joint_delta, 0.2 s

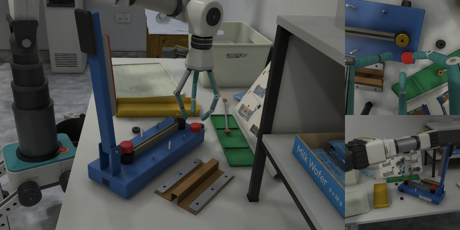R joints 86 97 -98 102 86 -77 4, 357 -668 808, -5 -2 -100, 100 2 -5, 45, tips 0 -29 199, 25 14 200, -25 15 199. Torso joints 315. Base. Camera -184 -1440 1282, 46 76 -45, 87 -50 4

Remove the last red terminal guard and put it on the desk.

R513549504535488454605501i500500500m499500500 T499 B500500500
